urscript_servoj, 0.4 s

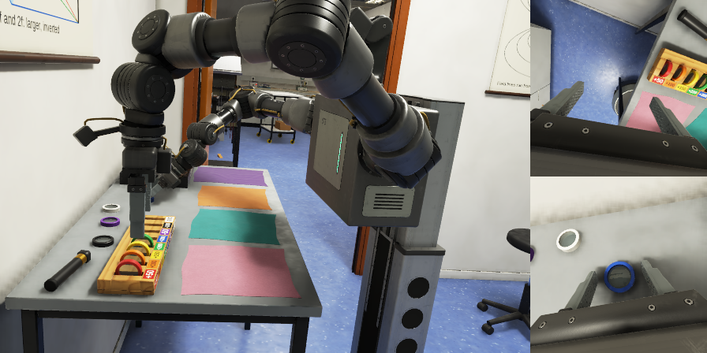R joints 99 61 -124 111 -26 -34 -59, 608 -398 23, 71 4 -70, 4 -100 -1, 73. L joints 129 32 -128 90 -75 33 141, 560 326 212, 0 0 -100, 0 -100 0, 110. Torso joints 688. Base. Camera 499 1008 464, -19 -95 -25, -98 18 9
servoj([1.7210, 1.0727, -2.1662, 1.9326, -0.4484, -0.5880, -1.0303]) # right
rq_move(87) # right
servoj([2.2560, 0.5549, -2.2396, 1.5700, -1.3089, 0.5683, 2.4657]) # left
rq_move(0) # left
set_torso([0.688])
set_base([0.000, 0.000, 0.0000])

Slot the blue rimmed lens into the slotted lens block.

servoj([1.7065, 1.0694, -2.1671, 1.9264, -0.4312, -0.5915, -1.0390]) # right
set_base([0.000, 0.000, 0.0001])
